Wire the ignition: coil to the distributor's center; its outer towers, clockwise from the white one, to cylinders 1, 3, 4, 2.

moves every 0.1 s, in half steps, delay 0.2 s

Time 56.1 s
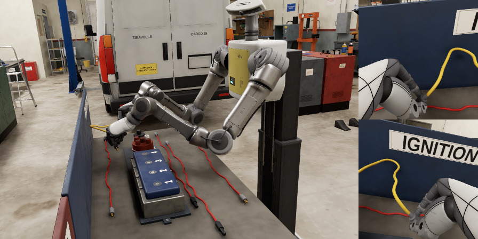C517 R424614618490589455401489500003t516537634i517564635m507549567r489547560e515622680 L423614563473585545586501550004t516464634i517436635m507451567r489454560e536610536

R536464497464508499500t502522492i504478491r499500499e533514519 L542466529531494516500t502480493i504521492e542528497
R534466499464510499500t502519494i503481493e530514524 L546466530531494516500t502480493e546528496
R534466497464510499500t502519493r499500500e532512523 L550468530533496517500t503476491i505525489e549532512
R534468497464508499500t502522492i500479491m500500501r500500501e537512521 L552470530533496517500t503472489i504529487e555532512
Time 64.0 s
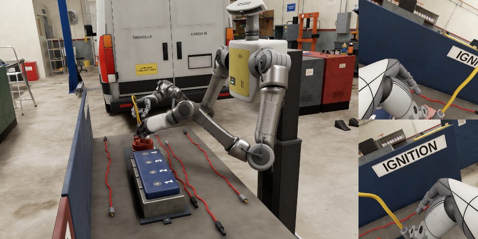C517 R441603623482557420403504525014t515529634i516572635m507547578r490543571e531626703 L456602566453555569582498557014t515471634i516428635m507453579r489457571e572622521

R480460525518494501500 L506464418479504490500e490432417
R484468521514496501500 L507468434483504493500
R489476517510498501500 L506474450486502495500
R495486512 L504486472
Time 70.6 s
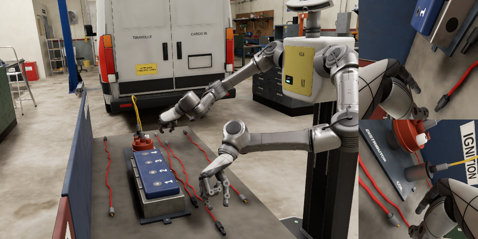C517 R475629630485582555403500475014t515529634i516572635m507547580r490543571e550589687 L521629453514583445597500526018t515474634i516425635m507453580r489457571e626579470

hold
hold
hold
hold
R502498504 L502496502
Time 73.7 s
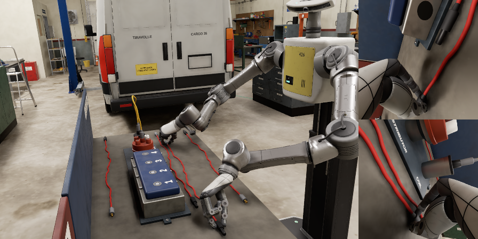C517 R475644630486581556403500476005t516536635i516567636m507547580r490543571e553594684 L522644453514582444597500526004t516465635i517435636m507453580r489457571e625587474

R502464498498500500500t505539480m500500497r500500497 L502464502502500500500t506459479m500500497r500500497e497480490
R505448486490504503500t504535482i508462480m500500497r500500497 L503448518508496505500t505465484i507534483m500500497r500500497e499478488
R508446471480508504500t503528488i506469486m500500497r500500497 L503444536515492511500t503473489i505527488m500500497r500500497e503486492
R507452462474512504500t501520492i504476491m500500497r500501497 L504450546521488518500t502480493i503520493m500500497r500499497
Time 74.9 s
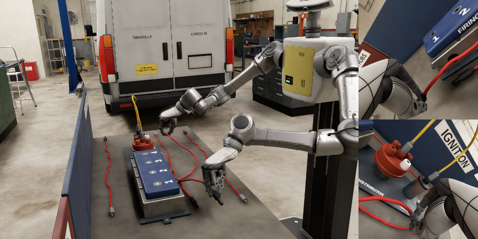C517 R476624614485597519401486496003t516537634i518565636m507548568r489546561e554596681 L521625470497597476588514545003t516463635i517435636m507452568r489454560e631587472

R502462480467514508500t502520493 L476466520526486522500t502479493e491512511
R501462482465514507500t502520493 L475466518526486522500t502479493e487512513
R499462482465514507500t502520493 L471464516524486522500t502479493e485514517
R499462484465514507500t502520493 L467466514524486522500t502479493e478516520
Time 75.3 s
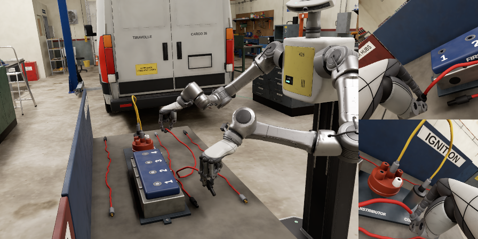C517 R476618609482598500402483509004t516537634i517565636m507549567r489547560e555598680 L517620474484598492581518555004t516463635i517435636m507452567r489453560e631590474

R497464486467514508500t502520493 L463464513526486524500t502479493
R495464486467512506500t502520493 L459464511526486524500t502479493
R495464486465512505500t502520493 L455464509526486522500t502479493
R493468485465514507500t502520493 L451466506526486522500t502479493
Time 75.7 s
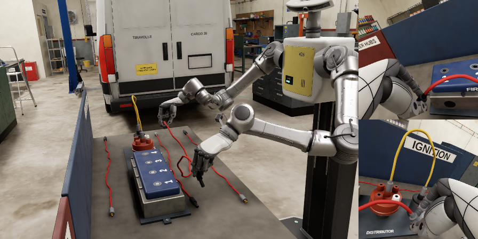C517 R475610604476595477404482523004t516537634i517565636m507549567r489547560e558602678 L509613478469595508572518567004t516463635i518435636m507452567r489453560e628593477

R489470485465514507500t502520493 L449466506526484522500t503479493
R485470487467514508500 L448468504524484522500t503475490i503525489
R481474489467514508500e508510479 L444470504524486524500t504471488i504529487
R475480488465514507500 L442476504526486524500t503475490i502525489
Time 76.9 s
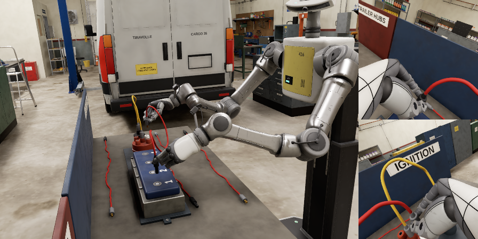C517 R457600592454557432417499556003t516537634i517565636m507549567r489547560e564609662 L476601480426557536544501590003t516463635i517436636m507452567r489453560e608601498

Rt504530487i505470486r500501499 L502506502t503481493i503521492
Rt503522492i504478491m500500499 Lt504476491i505525490r500500499
Rt503519493i503481493 Lt504480493i504521492
Rt503519493m500501500 Lm500500501r500501501
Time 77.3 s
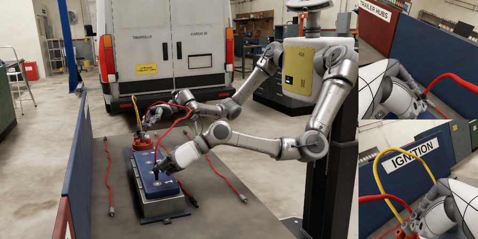C517 R454606592452555432418499557003t516538634i517565636m507549567r489547560e566611662 L475607480425556535542500591004t516463635i517436636m507451567r489452559e609603500

R504498502t503520493m500500501 L504496502
Rt503520493r500499501
R502498502
hold
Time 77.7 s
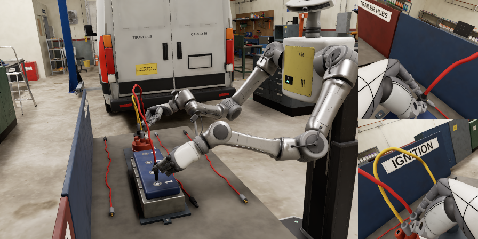C517 R455606592452555432418499557004t516537634i517565636m507549567r489547559e566611662 L475607480425556535542500591004t516463635i518435636m507451567r489453560e609603501

hold
hold
hold
L502496502500500502500
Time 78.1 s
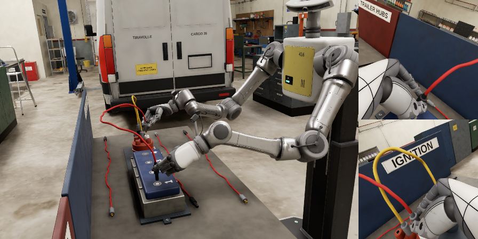C517 R454606592452556432418499557003t516537634i517565636m507549567r489547560e566611662 L475607480425556535542500591004t516463635i518435636m507451567r489453560e609603501

hold
hold
hold
hold
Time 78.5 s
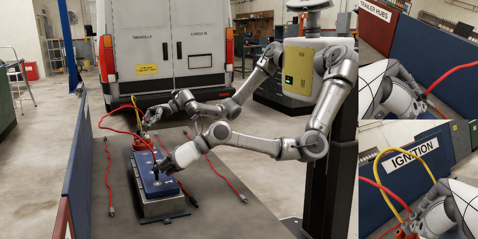C517 R455606592452556432418499557003t516537634i517565636m507549567r489546560e566611662 L475607480425556535542500591004t516463635i518435636m507451567r489453560e609604501

hold
hold
hold
hold
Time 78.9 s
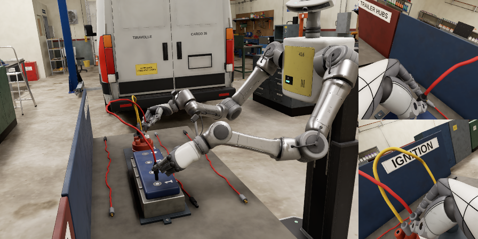C517 R454606592452556432418499557003t516537634i517565636m507549567r489546560e566611662 L475607480425555535542500591004t516463635i518435636m507451567r489453560e609604501

hold
hold
hold
Lt505479493
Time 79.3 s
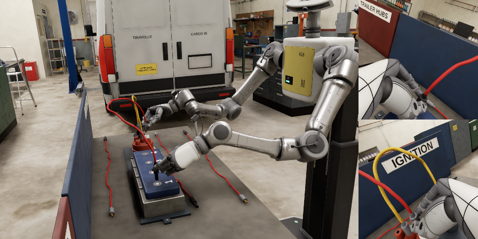C517 R454606592452556432418499557003t516537634i517565636m507549567r489546560e566611662 L475607480425555535542500591004t516463635i518435636m507451567r489453560e609604501

hold
Lt505479493
Lt505479493
Lt505479493
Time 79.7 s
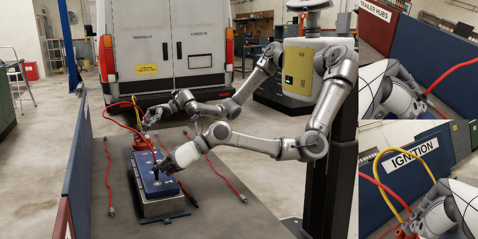C517 R454606592452556432418499557003t516537634i517565636m507549567r489546560e566611662 L475607480425555535542500591004t516463635i518435636m507451567r489453560e609604501

Lt506479493
Lt506479493
Lt506479493
Lt506479493
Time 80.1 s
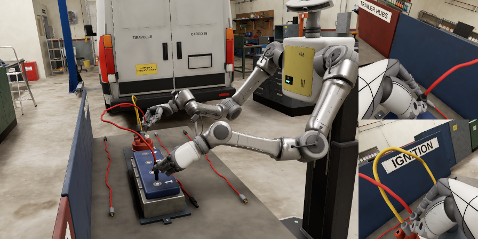C517 R454606592452556432418499557003t516537634i517565636m507549567r489546560e566611662 L475607480425555535542500591004t516463635i518435636m507451567r489453560e609604501

Lt506479493
Lt506479493
Lt506479493
Lt506479493
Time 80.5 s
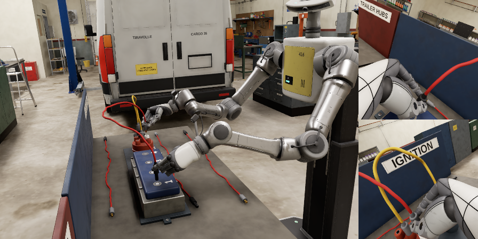C517 R454606592452556432418499557003t516537634i517565636m507549567r489546560e566611662 L475607480425555535542500591004t516463635i518435636m507451567r489453560e609604501

Lt506479493
L502498502t506479493
R504502500498500500500 L504502500504500500500t506479493
R504508500496500500500 L506506500508500503500t507479493
R504512500496500500500 L506508500t507479493
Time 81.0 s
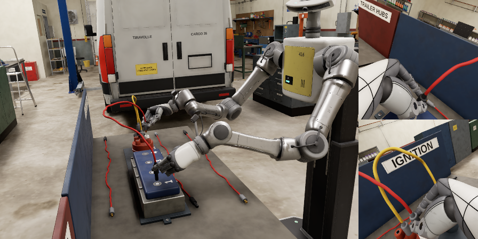C517 R455606592452555432418499557003t516537634i517565636m507549567r489546560e566611662 L475607480425555535542500591004t516463635i518435636m507451567r489453560e609604501

R502512502 L504510500504500502500t507479493
R502514502 L502514500t507479493
R502516502 L502516502t507479493
Lt507479493
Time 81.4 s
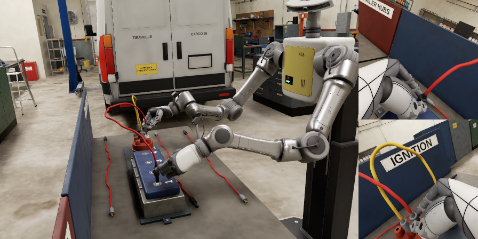C517 R455609591452554431418501557003t516537634i517565636m507549567r489546560e567612662 L476609480424553537542497591004t516463635i518435636m507451567r489453560e610605501

R502502502 L502500502t507479493
Lt507479493
Lt507479493
Lt507479493
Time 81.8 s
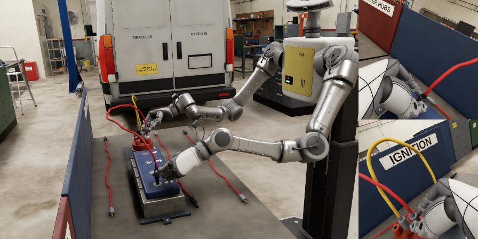C517 R455611591452554431418501557003t516537634i517565636m507549567r489546560e568612661 L476611480424553537542497591004t516463635i518435636m507451567r489453560e610605502

R502500502t504524491i504477491 L502498502t508479493
R502504502t505528488i505473488 L502504502t508479493
R502510502t505532486i506469486 L502510502t508479493
R502514502t506535483i507466483 L502514502t508479493
R500516502t506538480i507463480 L500514502t508479493
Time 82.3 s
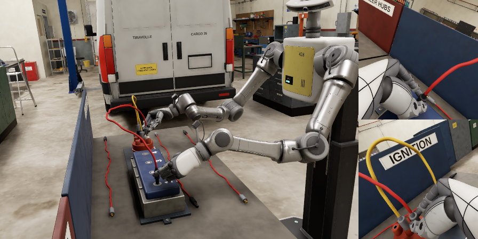C517 R455611591452554431418501557003t516538634i517565636m507549567r489546560e568612661 L476612480424553537542497591004t516463635i518435636m507451567r489453560e610605502

R500518502t506540479i508461478 L500518502t508477492i502523491
R498522500t506539479 L500522500t509473489i504527488
Rt506539480 L500528500t509469487i506530486
Rt506539480 L498524500t509466484i507533483
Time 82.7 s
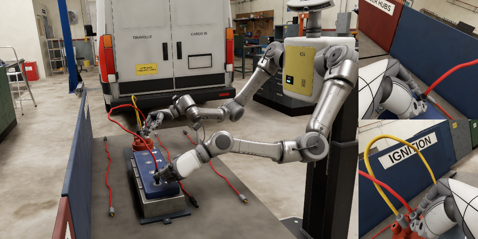C517 R455612592452553430418500557002t517539634i517565636m507549567r489546560e569613661 L476614480423552537542497591004t516463635i517435636m507451567r489453560e610606503

R500512502t506538480 L500528500t510462482i508536481
Rt506539479 L498532500t510459479i509539478
Rt506538480 Lt505459478i508540477
Rt506538480 L500530500t505459478
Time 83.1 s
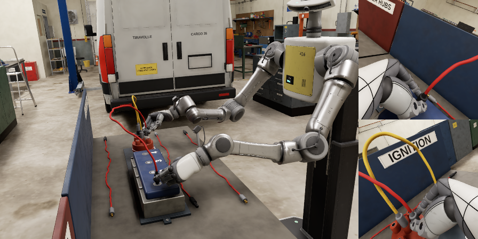C517 R455613592452553430418500557002t517539634i517565636m507549567r489546560e569613661 L476616480423551537543498590003t516462634i517436636m507451567r489453560e610606504

Rt506538480 Lt505460479i508540477
Rt506538480 Lt505460479
Rt506538480 Lt505460479
Rt506538480 Lt505460479
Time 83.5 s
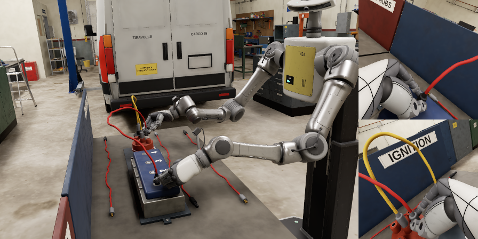C517 R455613591452553430418500557002t517539633i517565636m507549567r489546560e569613661 L476618480423552538543498590003t516462634i518435636m507451567r489453560e610607504

Rt506538480 Lt506460479
Rt506538480 Lt506460479
R500508502t506538480 L500510500t506460479
R500504502t506538480 L500504500t506460479
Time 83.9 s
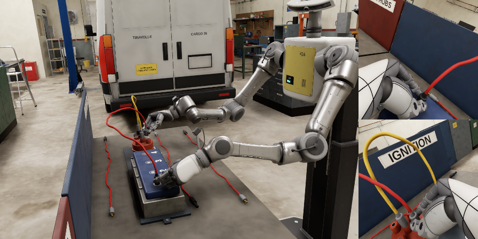C517 R455613591452553430418500557002t517539633i517565636m507549567r489546560e569613661 L476618480423552538543497590003t517462634i518435636m507451567r489453560e610607504

R500502502t506538480 L500500500t506460479
R500500502t507538480 L502498502t506460479e499494492
R500496502t507538480 L502494502t506460479e499492492
R502494502t507539480 L502492502t506460479e496494496
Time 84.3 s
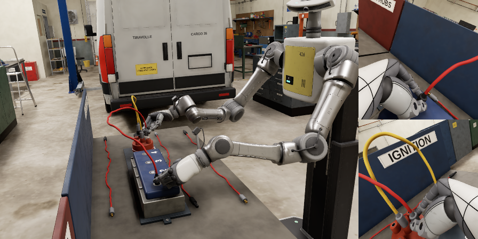C517 R455613591452554431418501557002t517539634i517565636m507549567r489546560e569613661 L476618480424552538542497591003t516462634i517435636m507451567r489453560e610607504

R502494502t507539480 L502490502t504465483i506535482e494496500
Rt506539479 Lt504467484i506534483
R502494502t506539479 Lt505463481i507537480
Rt507539479 Lt506459478i508540477
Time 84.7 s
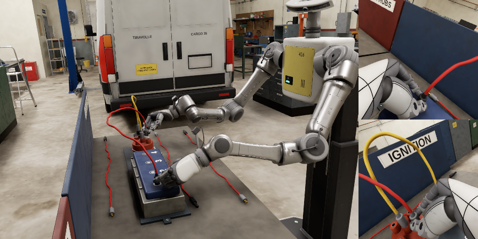C517 R455613591453554431418501557002t517538634i517565636m507549567r489546560e569613661 L475617480424553537542497591003t516462634i517435636m507451567r489453560e610606503

Rt505532485i506467484 Lt504466484i506533483
Rt502513496i502487496 Lt501486496i502514496
Rt500499500i500501500 Lt500501500i501500500
Li500499500
Lt500500499
Rt500500499i500500499 Lt500500499i500500499
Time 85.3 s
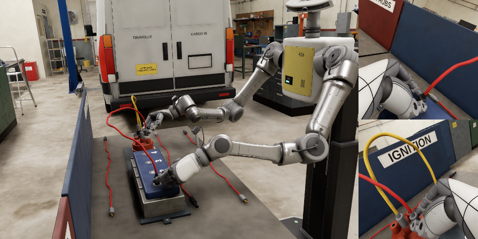C517 R455613591452554431418501557004t516537634i517566636m507549567r489546560e569613661 L475617480424553537542497591005t516464635i517435636m507451567r489453560e611606503

Rt500498499i500502499 Lt500502500i500499500
Rt499494500i499506500m500500502r500499503 Lt499506500i500495499m500500502r500501503
Rt499493500i499506500m500496505r500498506 Lt499507500i499493499m500502507r500502506
Rt499495501i499502500m500499506r501497507 Lt499504500i499496500m499501505r500503507
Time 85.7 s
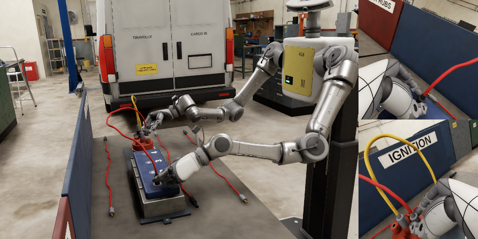C517 R455613591452554431418501557007t516535633i517568635m507549567r489546560e569613661 L475616480424553537542497591008t516465634i517433636m507451567r489453560e610606503

R504498504t500498501i500499500m500498505r501498507 L504498500m499502508r500502507
R509488513m500501507e497498512 L514488495i500502500m499501506r500501505
R518476523t500501500r500500503e498500524 L527476490
R525468534502498500500 L537468487496502498500
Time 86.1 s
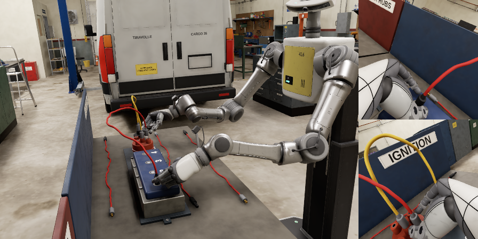C517 R455613591452554431418501557015t515529634i516573635m507547573r489544567e569613661 L475616480424553537542497591016t515471634i516426636m507452573r489456567e610606503

R533466541508496499500m499500502 L541468485492504493500m500499502r500500501
R545476548518492495500m499500502r500500501 L545472491487508487500
R558486555527488494500 L546484500479512482500
R566498559533486494500e508494577 L548496506473514480500m500500501
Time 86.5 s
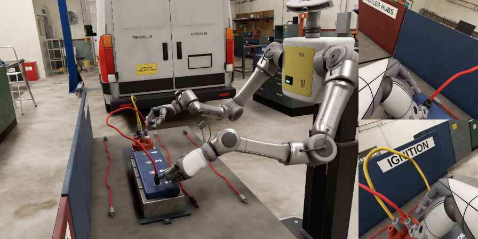C517 R460607598453556432417499556013t515530634i516572636m507547579r489543571e569614668 L482611477425555537543498590014t515471634i516428635m506453579r489457571e616606497

R570504561535486495500t500499500i500501500e510490581 L549502512474516478500t500502500i500498500
R569512563535486493500t500497500i500503500e512488577 L551506514474516478500i500497500
R567514563535484493500e512486573 L551510516474516478500
R564516561535484493500e513484571 L551510516474514478500t500501500
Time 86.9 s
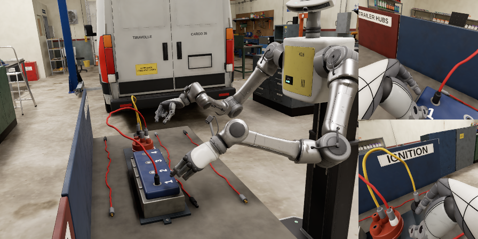C517 R473607610461571442413491548013t515530634i516572636m506547580r489543571e572613683 L492611477437571532552507585015t515471634i517428635m507453580r489457571e623603489

R560516561535484493500e511480567 L549510516474514478500
R556516560535486493500e509476565 L549510518474516476500
R552516560535486493500 L551512518474516476500
R546516560535486493500 L553510518474514478500
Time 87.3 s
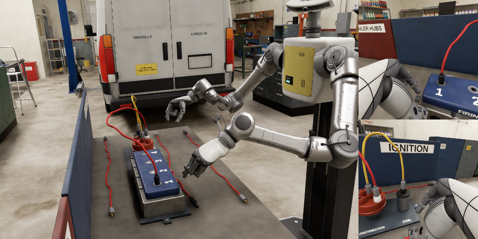C517 R485610621468584455408485537017t515527634i517575636m506547580r489543571e575610699 L502613480450583524560513579018t515473634i517425635m507453580r489457571e629599482

R544516559535484491500 L553510518474514478500
R540516557535486493500 L551510518474516478500
R534514553535486493500 L551510518474516478500e510474479
R530514550535486493500 L551510518474514478500e508474481
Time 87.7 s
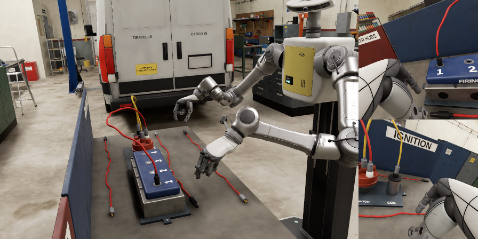C517 R496614636477595477404482522018t515527634i517575636m506547580r489543571e578605711 L515617483469595509572517567018t515473634i517425635m507453580r489457571e634596477

R526512550535486493500 L551508518474514478500
R520512548535486493500 L549508518474514476500
R516510547535486493500 L549506518474514476500
R511510543533486492500 L547506516474514478500
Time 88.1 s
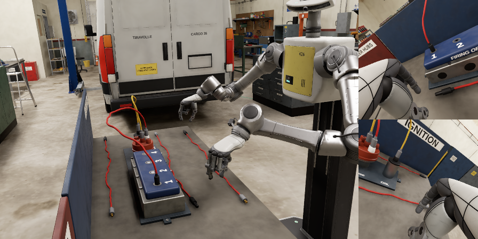C517 R503618648482598500402483507018t515527634i517575636m506547580r489543571e579598721 L526619486484598492581518556018t515473634i517425635m507453580r489457571e637591473

R507512541533486494500 L547508516474516478500
R501512538535486495500e483466517 L545508515474514478500
R497512534535486493500 L543508515474514478500
R492512529533486492500 L539512515474514478500
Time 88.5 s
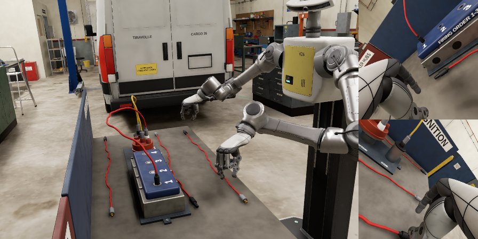C517 R505620658486596522401487493018t515527634i517575636m506547580r489543571e578592726 L536621488498596474589514544018t515473634i517425635m507453580r489457571e638588471

R488518525533486494500 L535516513474514476500
R487524517531488494500 L527524510476512478500
R487530509526490496500 L519530508479510482500e484498505
R494536504518492497500 L512538505487508489500
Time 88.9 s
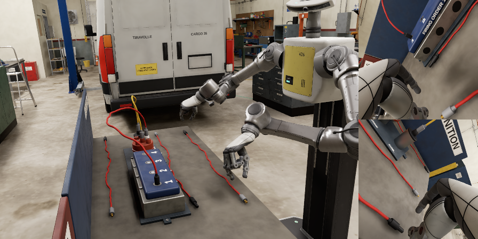C517 R503624666487589544402495481018t515527634i517575636m506547580r489543571e574586728 L545624490509589455595506532018t515473634i517425635m507453580r489457571e636587470

R500540502 L506538502492504493500
R504526500502498500500 L504526500
R504510500
R502500500 L502500500
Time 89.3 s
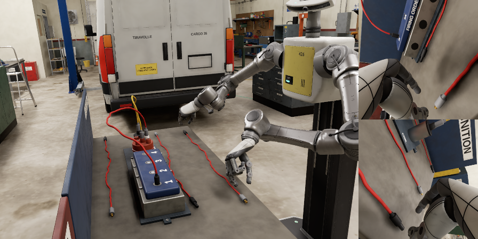C517 R501631667486582555403500475018t515527634i517575636m506547580r489543571e573587725 L548631491514582445597501526018t515473634i517425635m507453580r489457571e635588471

hold
hold
hold
hold
R502498498 L502500500
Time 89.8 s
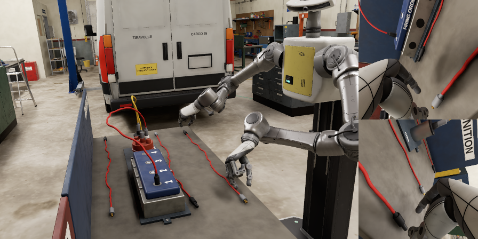C517 R501632667486582555403500475018t515527634i517575636m506547580r489543571e573588725 L548632491515582444597500526018t515473634i517425635m507453580r489457571e635589472

hold
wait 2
R502520500 L502520498
R500542502 L502542498
R500550502500502500500 L502548498500502500500
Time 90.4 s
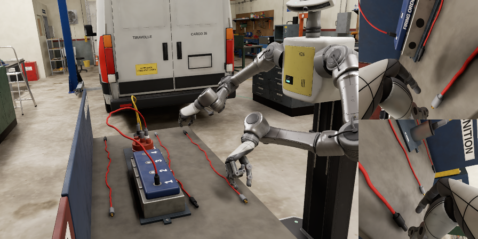C517 R501632667486582555403500475018t515527634i517575636m506547580r489543571e573588725 L548633491515582444597500526018t515473634i517425635m507453580r489457571e635589472

R500540500e501514490 L502540498
R504532500 L502530498
R502522500 L502522500
R502510500 L504512500
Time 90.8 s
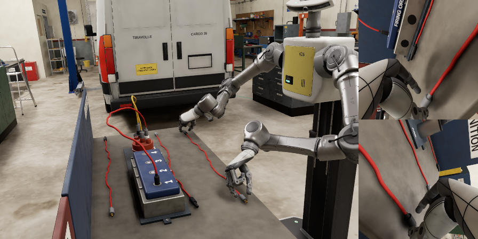C517 R501642667486582555403500476018t515527634i517575636m506547580r489543571e575592723 L548642490515582444597500526018t515473634i517425635m507453580r489457571e636592474

hold
L502502500
Rt500502500i500497500 Lt500498500i500501500
Rt501505500i500494500 Lt501495500i500504500
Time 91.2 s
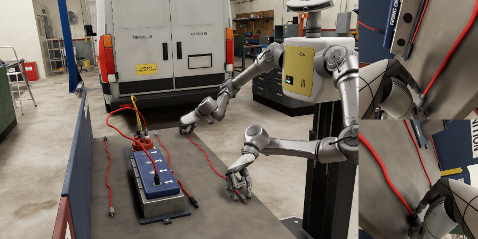C517 R501644667486582555403500475018t515527634i516575636m506547580r489543571e575593723 L548644490514582444597501525018t515473634i516425635m507453580r489457571e637593474

Rt501505500 Li500504500
Rt501505500i501493499 Lt501495500i500505500
Rt501504500i501492499 Lt501495500i500505500
Rt501504500 Lt501494500i501505500
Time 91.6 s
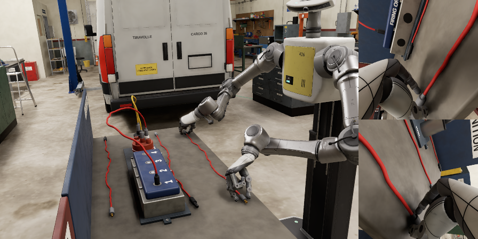C517 R501644667486582555403500475012t515531634i516572636m506547580r489543571e575593723 L548644490514582444597501525015t515471635i516427635m507453580r489457571e637593474

Rt501504500 Lt501494500i501506500
Rt501504500i501495500 L502502500t501493500i500506500
Rt500501500i500498500 Lt501493499i500507499
Rt502515495i503484495m500500498r500500498 Lt502492499i501507500
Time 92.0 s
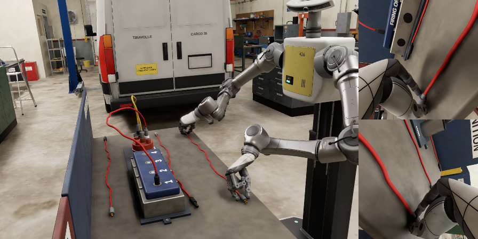C517 R501644667486582555403500475006t516535634i517567636m506547580r489543571e575593723 L548644490514582444597500525009t515467635i517431636m507453580r489457571e637593474

Rt503530487i506470486m500500496r500500497 Lt501495498i501502499
Rt505539480i508461478r500500497 Lt502480494i503516494m500500498r500500498
Rt504537481m500500497r500500497 Lt504466485i506530485m500500496r500500497
Rt504538481i508461478m500500497r500500497 Lt506457478i508539477r500500497
